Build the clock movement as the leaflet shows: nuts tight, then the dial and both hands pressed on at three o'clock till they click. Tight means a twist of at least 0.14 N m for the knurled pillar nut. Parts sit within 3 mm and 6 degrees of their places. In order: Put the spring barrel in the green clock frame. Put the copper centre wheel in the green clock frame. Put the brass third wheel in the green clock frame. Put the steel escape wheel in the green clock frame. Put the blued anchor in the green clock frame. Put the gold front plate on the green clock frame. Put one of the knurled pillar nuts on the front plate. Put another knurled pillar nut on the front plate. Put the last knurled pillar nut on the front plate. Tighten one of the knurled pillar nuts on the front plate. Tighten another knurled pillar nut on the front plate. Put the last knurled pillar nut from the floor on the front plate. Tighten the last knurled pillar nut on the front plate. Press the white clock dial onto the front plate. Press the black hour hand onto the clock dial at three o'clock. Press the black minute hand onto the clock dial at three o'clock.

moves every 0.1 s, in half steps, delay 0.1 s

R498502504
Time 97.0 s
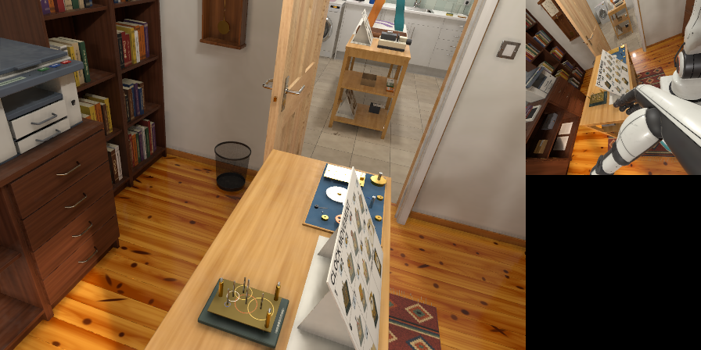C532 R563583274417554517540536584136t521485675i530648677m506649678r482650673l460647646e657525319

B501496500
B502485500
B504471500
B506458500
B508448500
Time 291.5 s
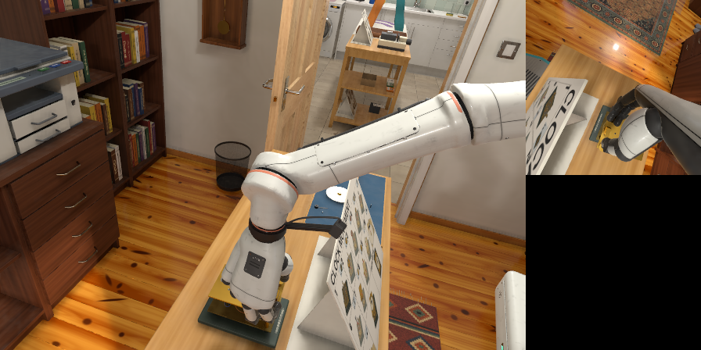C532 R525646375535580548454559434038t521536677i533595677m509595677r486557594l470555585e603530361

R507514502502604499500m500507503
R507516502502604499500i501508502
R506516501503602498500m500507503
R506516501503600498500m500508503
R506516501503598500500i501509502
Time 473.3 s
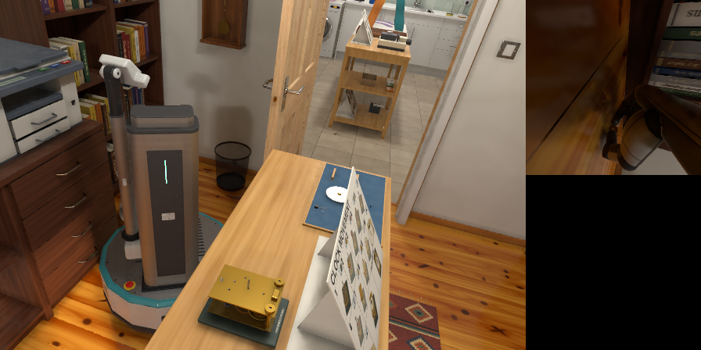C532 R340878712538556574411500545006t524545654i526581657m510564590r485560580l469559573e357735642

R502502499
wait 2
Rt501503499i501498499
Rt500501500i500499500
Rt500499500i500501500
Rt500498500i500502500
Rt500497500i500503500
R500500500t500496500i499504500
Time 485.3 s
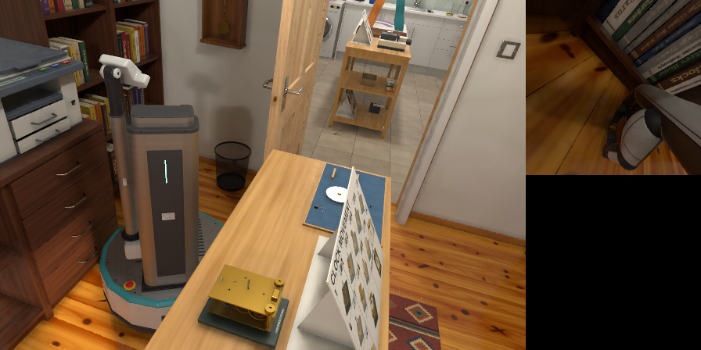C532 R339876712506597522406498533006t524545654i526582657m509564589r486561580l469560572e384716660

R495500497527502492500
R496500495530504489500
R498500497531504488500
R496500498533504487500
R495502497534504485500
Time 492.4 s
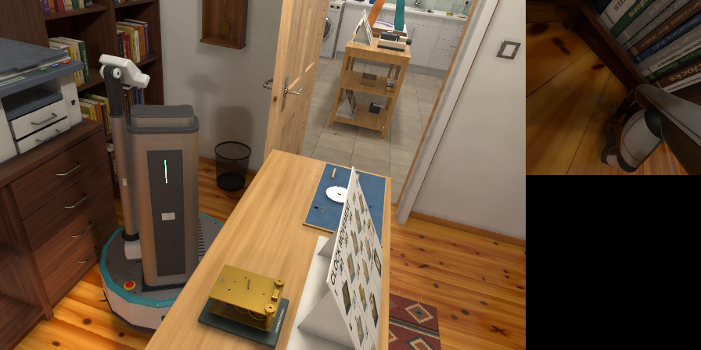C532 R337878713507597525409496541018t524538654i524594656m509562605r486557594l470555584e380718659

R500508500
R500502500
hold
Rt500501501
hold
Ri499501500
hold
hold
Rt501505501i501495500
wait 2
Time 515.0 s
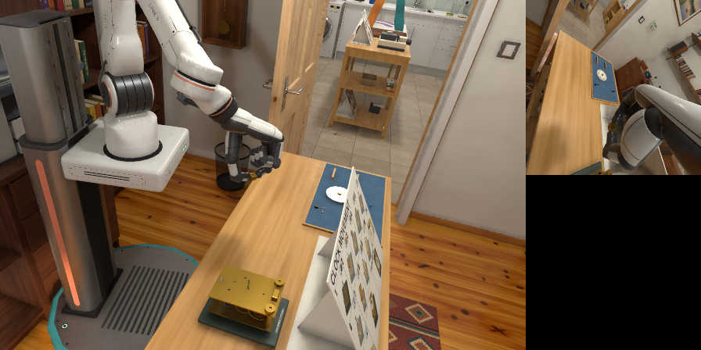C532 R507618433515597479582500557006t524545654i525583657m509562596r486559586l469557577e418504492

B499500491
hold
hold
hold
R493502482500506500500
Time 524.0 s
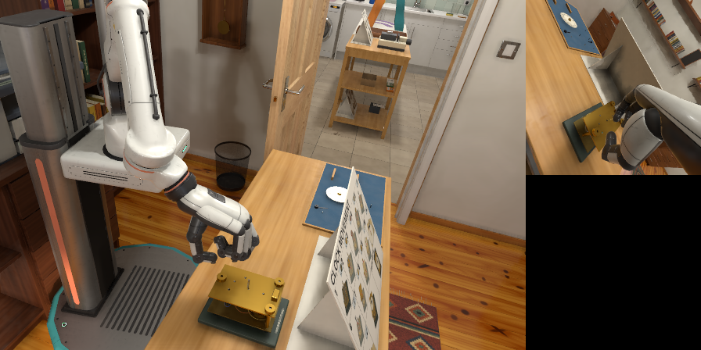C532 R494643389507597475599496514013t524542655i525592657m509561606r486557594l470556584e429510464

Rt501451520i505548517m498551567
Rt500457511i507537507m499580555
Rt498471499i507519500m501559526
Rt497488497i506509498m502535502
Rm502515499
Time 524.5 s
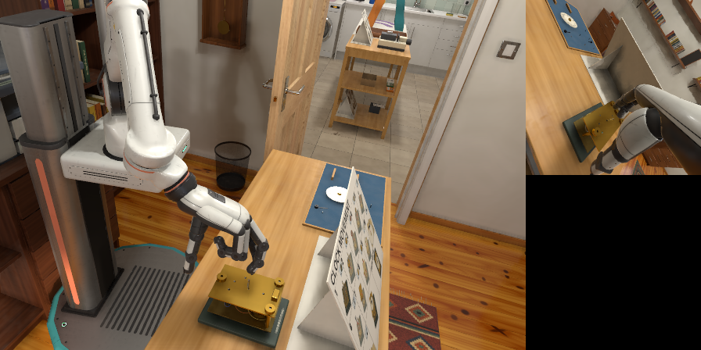C532 R494643389507597475599496514128t524489677i530643679m507634679r486557594l470556584e429510464

hold
hold
hold
R511490501492500499500t500505502i500494501m500494500
R524480501480498498500t500511502i500488501m500488500
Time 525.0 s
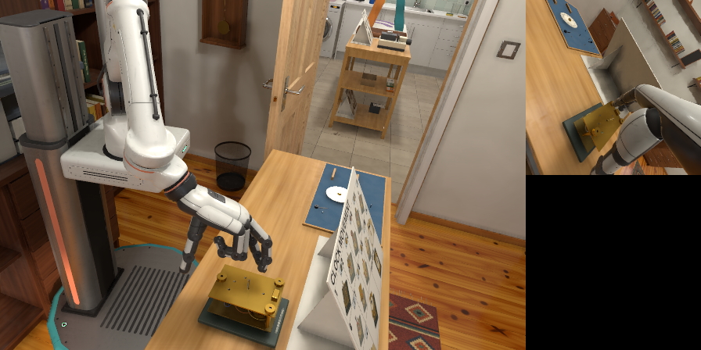C532 R494643389507597475599496514136t521484675i534648677m509649678r486557594l470556584e429510464

R535470503469494499500t500512501i500489500m500488500
R538464503460492501500t500512500m500488500
R532462505460494504500t500507500i500495499m500488500
R525464508461496508500i500490500m500488500
R519468508464496513500t500502498i500488500m500488500
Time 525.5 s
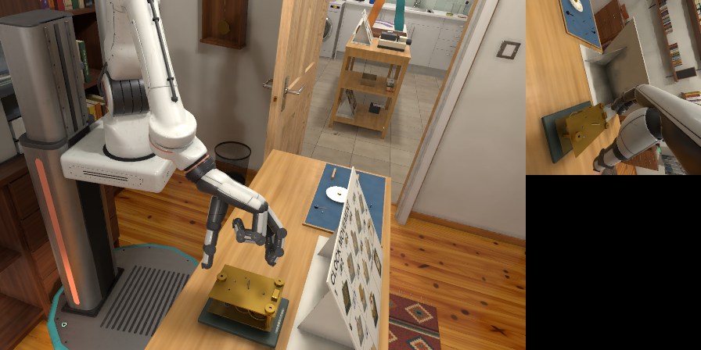C532 R503635388508586449598502519110t522501678i534634678m509631678r486557594l470556584e428507474

R511472507468496518500t500508500i500489500m500488500
R504478505474496518500t500511500i500489500m500488500
R502484503480498516500t500511500i500489500m500488500
R501488504484498518500t500510500i500489500m500488500
R499492508486496527500t500510500i500488500m500488500
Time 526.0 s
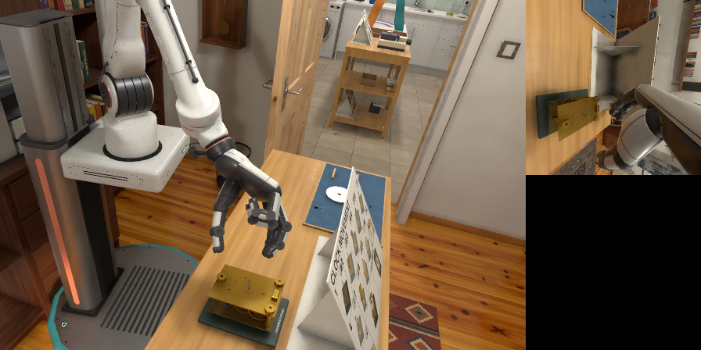C532 R505628387497569427596523518082t522511677i534615678m509612678r486557594l470556584e426505483

R501492507485496530500t500511500i500488500m500489500
R501492504488496527500t500511500i500489500m500495500
R499496506494494525500t500511500i500494500m500497500
R498500507497494525500t500511500i500497500
R498500507498492530500t500503499i500497499m500497499
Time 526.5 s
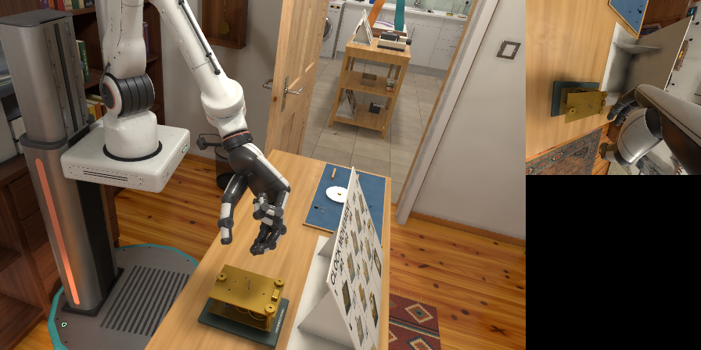C532 R504626389484558420586548518050t522527677i534598678m509599678r486557594l470556584e428505484

R498502507500488536500t501515497i499491498m500491497r500500497l500500498
R496504508503484536500t500504500i500500499m501500500r500500499l500500501
R495506507506480533500t500510498i500497499m500497499r500500498l500500499
R493506503508478532500t499496501i501505501m500505501r500500502l500500501
R490506500511476532500t499497501i500503501m500503501r500500501
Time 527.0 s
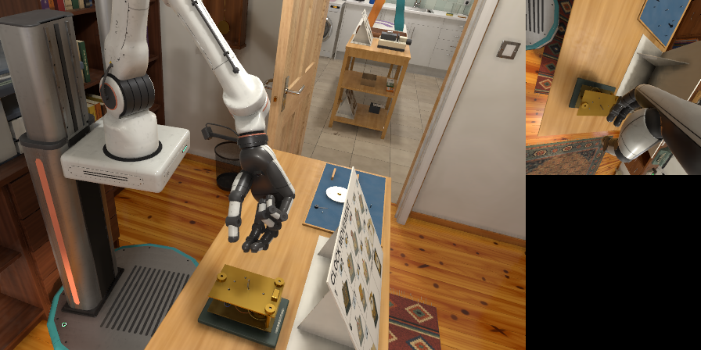C532 R503626390478553418563571530034t522539676i533594677m509595677r486557593l470556584e433506481

R486506498512474528500
R483506495513472526500
R484506492513470523500
R483506491513468523500
R481506489512466518500
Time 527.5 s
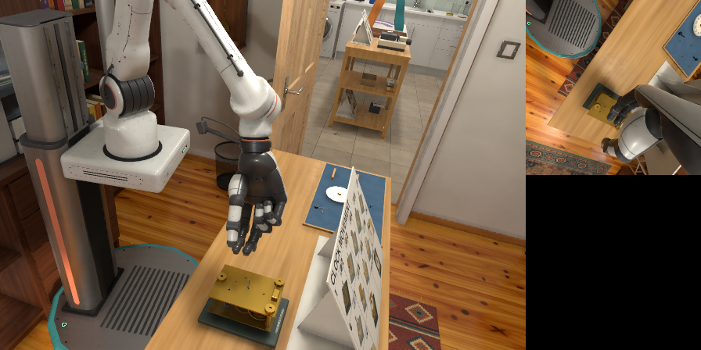C532 R500629390486557419532580551040t521536677i533597678m509597678r486557594l469556584e437508477

R478508489514466514500
R481506489514464514500
R481506489513464513500
R483506491513464510500
R484504492512466506500
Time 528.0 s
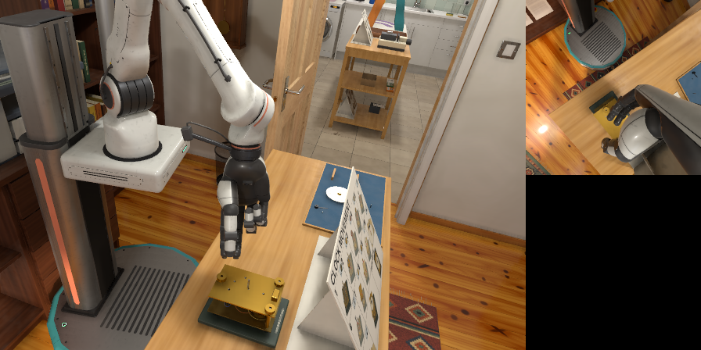C532 R496631388504567426500574567040t521536677i533597678m509597678r486557594l469556584e437508474

R488502494510472503500
R492506496507482502500
R496522498502492503500
R500534500
R500524503
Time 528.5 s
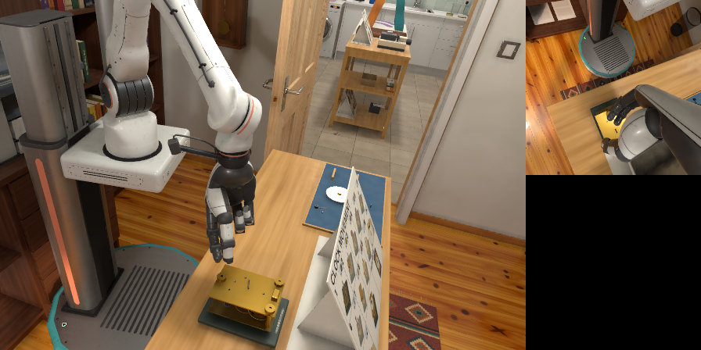C532 R494634387518573434482568571040t521536677i533597678m509597678r486557594l469556584e437509471

hold
hold
R498498501
R498500501499498498500
R498504501499488498500
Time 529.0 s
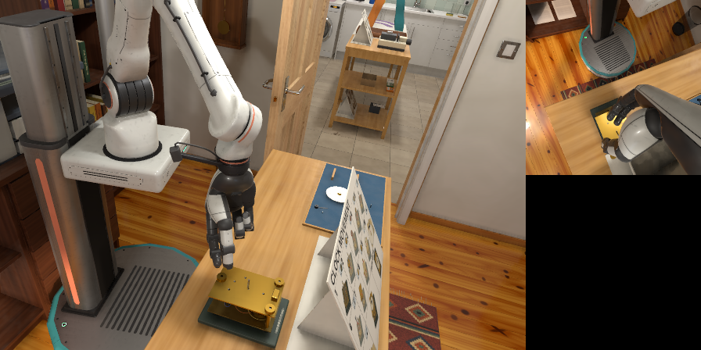C532 R494638387518573434482569570040t521536677i533597678m509597678r486557594l469556584e438510470

R498508501497480500500
R498506501497486500500
hold
hold
hold
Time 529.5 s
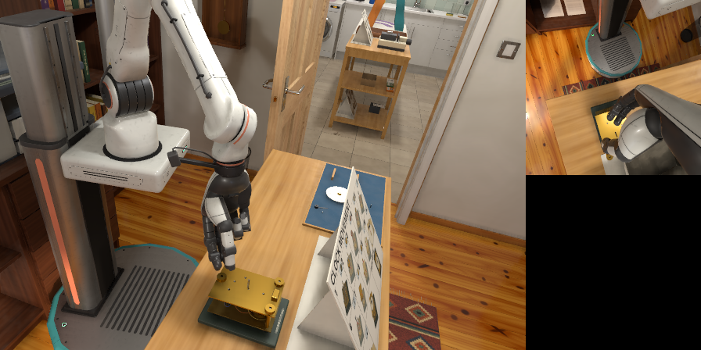C532 R495639387525572435475570567040t521536677i533597678m509597678r486557594l469556584e437509471

hold
R498508501
R497518500
R497522500500498500500
R499520498
R499524498500506500500
R499526496503518500500
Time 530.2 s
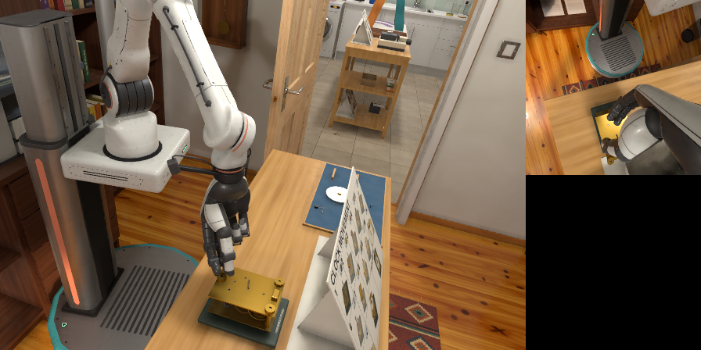C532 R495643387525572435474570567040t521536677i533597678m509597678r486557594l469556584e439510468

R499516493511552501500
R497510490518588501500
R495510491516602500500
R493508495509604498500i501504501m500504502
R490508497503602498500i501505502m500505503
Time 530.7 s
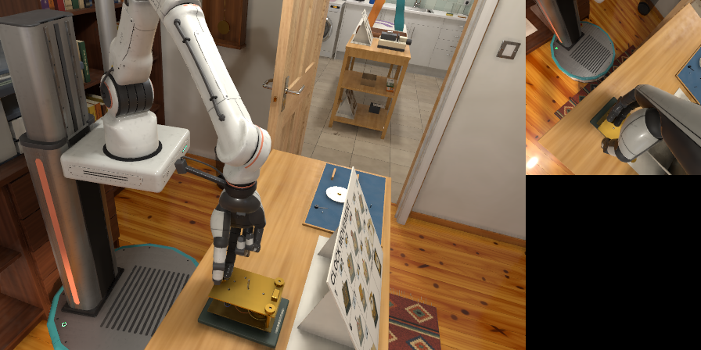C532 R492647386486579440518561577037t521536677i533594677m509594676r486557594l469556584e446516460

R490508500499602498500i501506502m500506503
R490508503497600500500i501507502m500507503
R488510504496600501500i501508502
R489510506496600501500i502508502m500508503
R491510507498604501500i502509501m500508502
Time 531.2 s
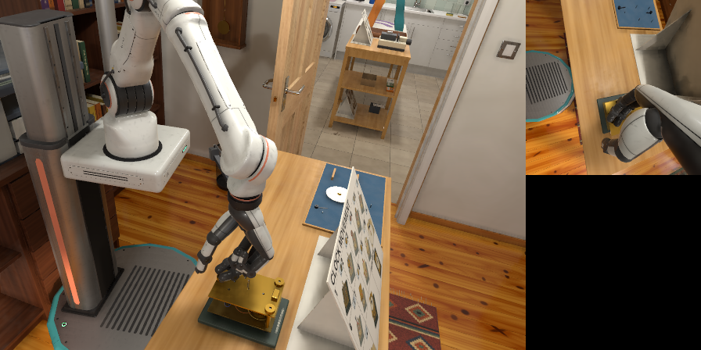C532 R489647389444580479575560528037t521536677i533594678m509595677r486557594l469556584e448519454

R491510507498604501500m500508502
R492512509497606502500i502509501m500509502
R496512508498602504500i502509502
R496512508500600503500
R497510510500600503500m500509503
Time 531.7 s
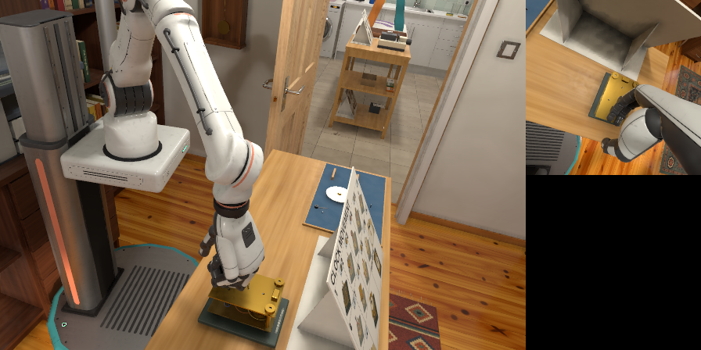C532 R490647393453581536565559452038t521536677i534595677m509595677r486557594l469556584e446519452

R499510508501600504500i501511502
R501512507501600504500m499509503
R501512507502598503500i501511502m499510503
R502512506502596503500
R501512504502594503500i502512503
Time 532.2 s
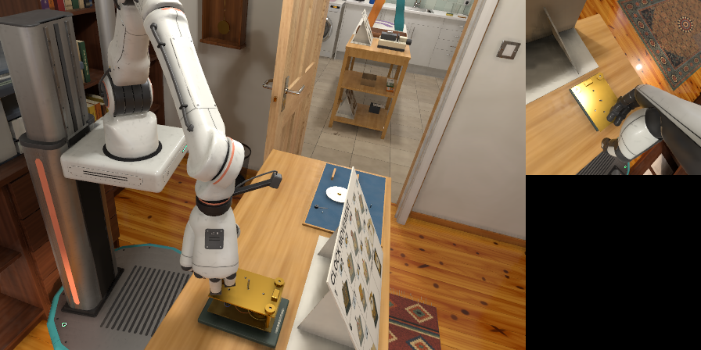C532 R494647395503580559498559420039t521536677i533595678m509596677r486557594l469556584e442517455

R502512503502596503500m500510504
R501512502504594502500m500511504
R501512502504592502500i502513502
R503512500504592502500i502514502
R502512499504592502500i502514501
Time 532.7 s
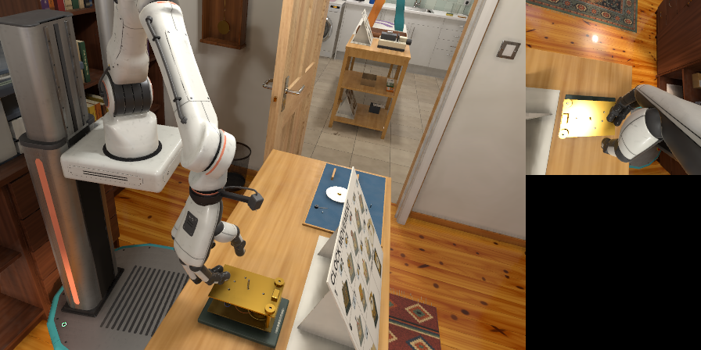C532 R497646393549580535436560452039t521536677i533595678m509596678r486557594l469556584e439514460

R500514500503590500500m500511503
R499514498503590500500i503514501
R499512498504590502500m500512503
R498510497507588505500
R498510497509588508500i502513502
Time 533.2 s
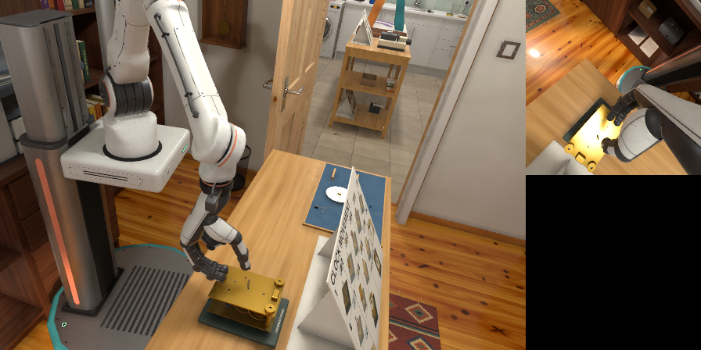C532 R498646389557580484422559520040t521536677i534597678m509597678r486557594l469556584e440513463

R496508495512594511500
R495508494516596513500
R495508497512564508500
R496510501507524502500i501510502m501506502
Ri501509502m501505502
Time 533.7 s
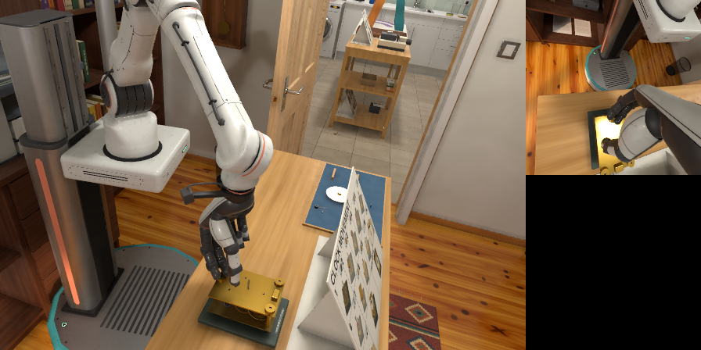C532 R496646385523588458457548576044t521536677i534600678m509602679r486557594l469556584e447518456

Ri501508501m501504501
R498508504m501503501
R498496504i501508501
R497482505499494498500m500502501
R497480510492458493500i501505501m500499499
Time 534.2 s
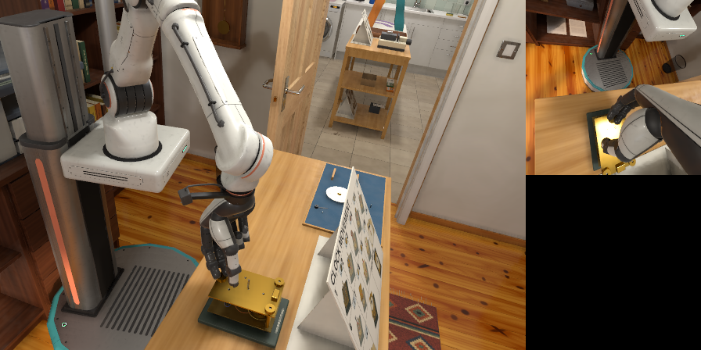C532 R496646385523588459458547577045t521536677i534602679m509602680r486557594l469556584e446518456

R499488511486418488500i499495499m499495498
R499494511487404487500i499492499m500495498
R497496510493408488500i499492499m500496499
R498498507495412491500
R498498507498410497500
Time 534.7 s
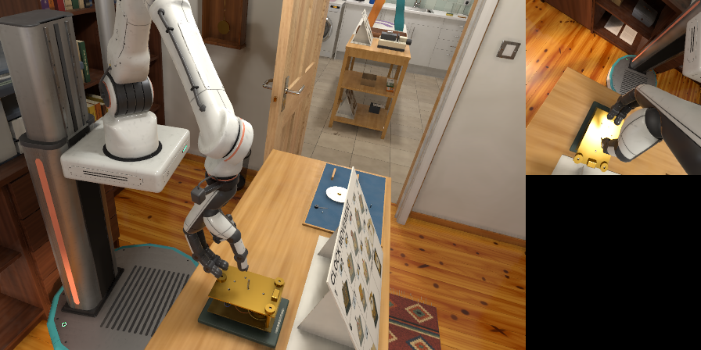C532 R498643389554581479425559531042t521536677i534599679m509598678r486557594l469556584e439512464

R499498506500408500500
R498498504501408502500
R498500504498408501500
R497500505498410501500
R497500505500410500500
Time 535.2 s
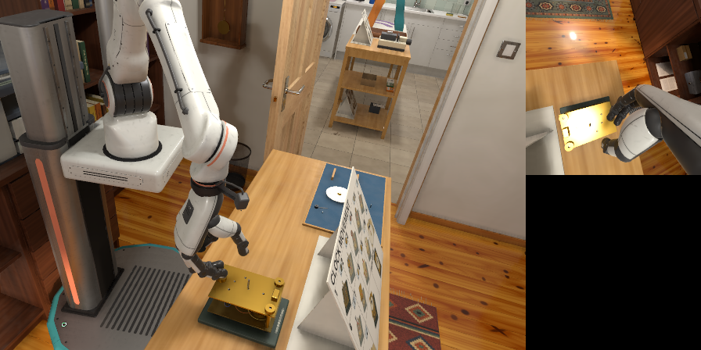C532 R497643393552580530430560462041t521536677i534598678m509597678r486557594l469556584e438513461

R497498505500408500500
R495500504499406498500
R495498504499404498500
R493500503500406500500
R494498502499406498500
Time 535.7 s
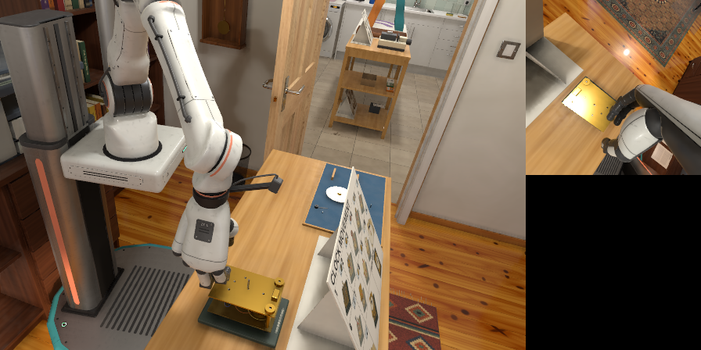C532 R494643395508580560487560421041t521536677i534598678m509597678r486557594l469556584e441516456

R496498501499404498500
R496498501500400500500
R494500499500400500500
R494500499502400499500
R496498498502400499500
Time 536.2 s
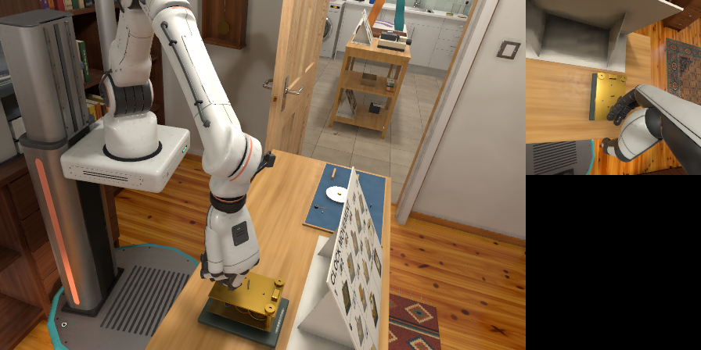C532 R490643394456579541556561444041t521536677i534598678m509597678r486557594l469556584e445518454

R498498497502398499500
R498498497502396499500
R498498497500396500500
R499498496500398500500
R502498496502398499500
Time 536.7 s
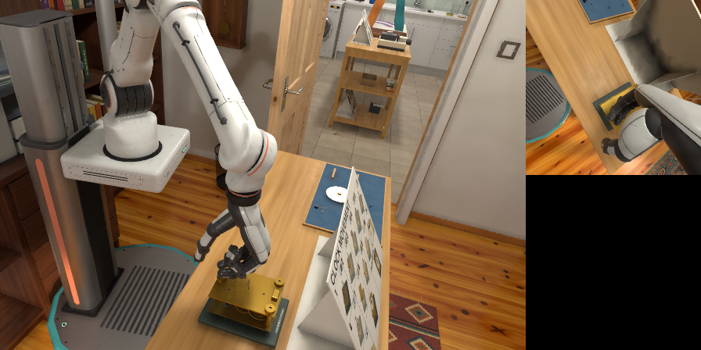C532 R488643390441579486577561518041t521536677i534598678m509597678r486557594l469556584e447518456

R500500497503402500500
R500498497500402500500
R503498500497400502500
R504498502493396503500
R502504506487396503500
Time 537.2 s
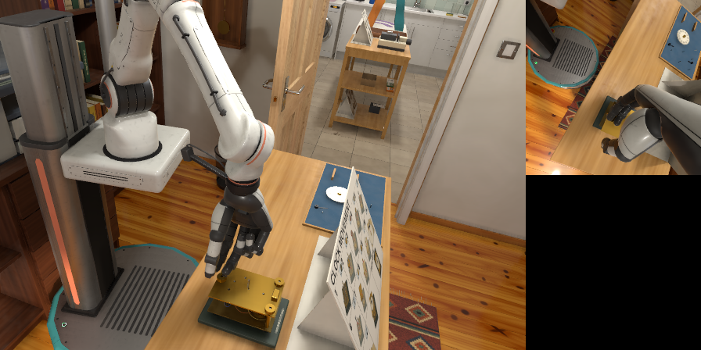C532 R491643386480579442528561574041t521536677i534598678m509597678r486557594l469556584e444515461

R499508508482398499500
R499506508486430498500
hold
R502498499498498501500
hold
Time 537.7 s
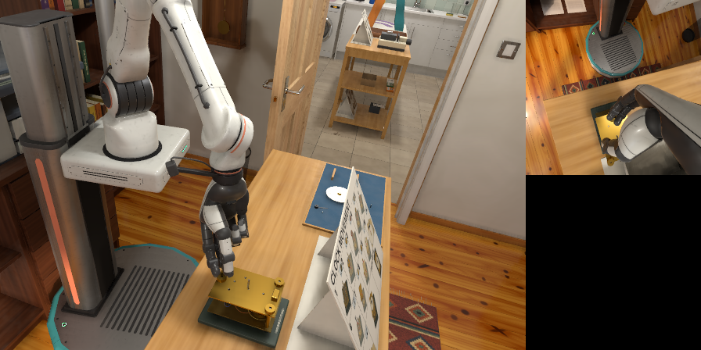C532 R494644387526571435475570567041t521536677i534598678m509597678r486557594l469556584e439510469

hold
R499512498503508500500
R500524497504518499500
R499520493511552501500
R497510493518588503500i500502500
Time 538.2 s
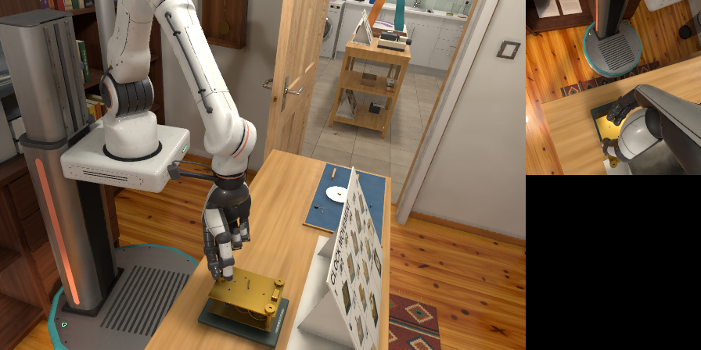C532 R494646387521572434479569569038t521536677i534595678m509595677r486557594l469556584e441512466

R494508492516602500500i500504501m500504502
R491508495509604498500i500505501m500505502
R489508499503606498500i500506501m500506502
R491510502499602498500i501507501m500506502
R491510505497600500500m500507502
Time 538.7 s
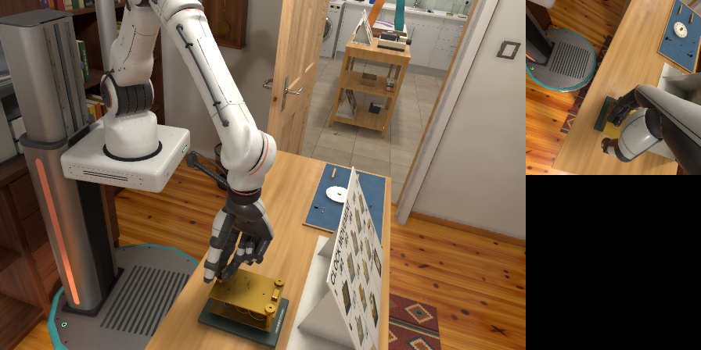C532 R491647387465580452547560565037t521536677i533593677m509594677r486557594l469556584e447518457

R491508505497600500500i501508502m500508503
R491508505497602500500i501509502
R491510507497604502500m500508504
R493510508497604502500i502509502
R493512508498606501500i502509502m500509503
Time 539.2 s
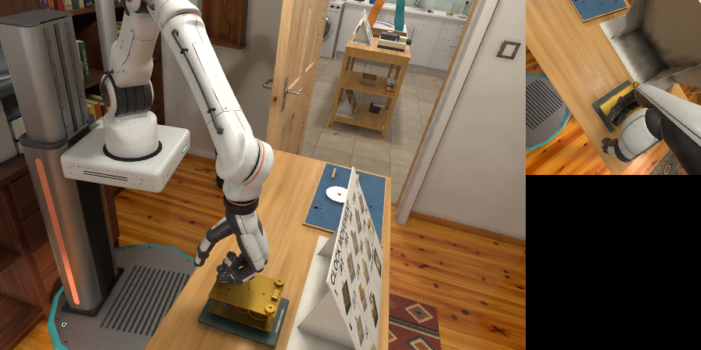C532 R489647391440580503580560497038t521536677i533595677m509595677r486557594l469556584e448520453

R497512505500604503500i502509502
R496512508499600506500
R498512507499600506500i502510502m500510503
R498512507500602503500i501511502
R499512506500600503500m499510503
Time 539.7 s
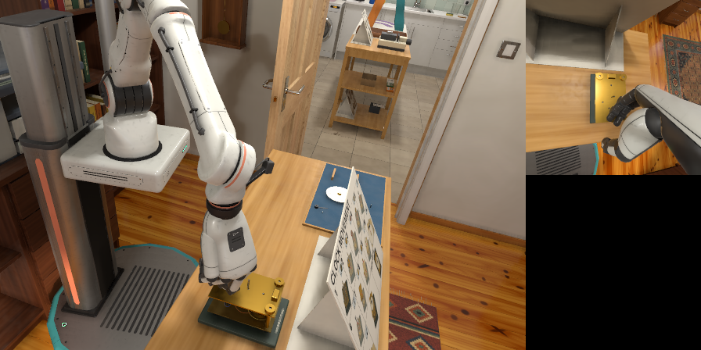C532 R491647395470580551542560431038t521536677i534595678m509595678r486557594l469556584e444519453

R501512504501596504500i501512502m499511503
R501512504502594503500
R500512503502596503500i502513502
R501512502502596503500m499512503
R501512502502594503500
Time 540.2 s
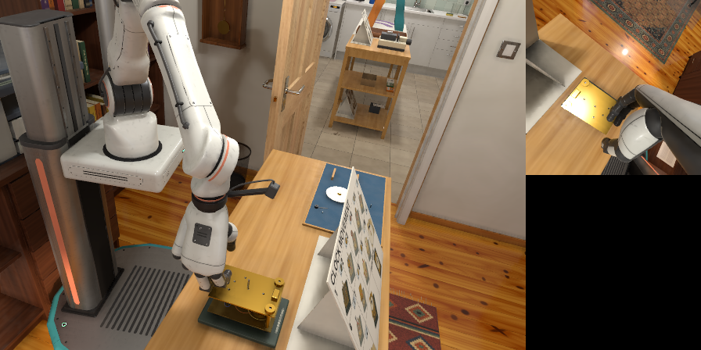C532 R496647395524580555470560426038t521536677i533595678m509595677r486557594l469556584e440515457

R500512500504592502500i502514501
R500512500504590502500m500513503
R499512498504590502500
R497512500503590500500i502513502
R496512498503590500500
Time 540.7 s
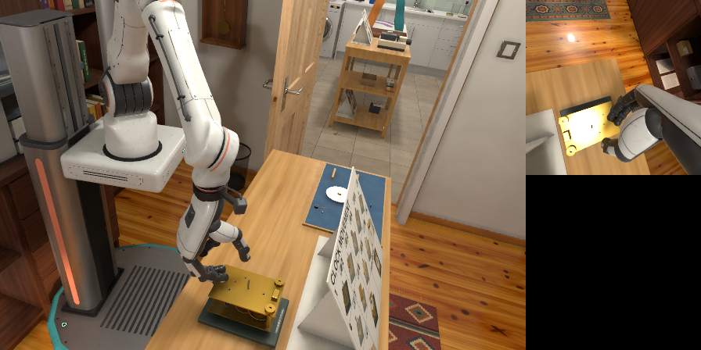C532 R498647392558580516423560478039t521536677i533597677m509596677r486557594l469556584e439513461

R496512498504590502500m500513504
R496512498507590505500
R496510498507588509500
R495508497513594513500i502512503
R495508494518598513500m501511503
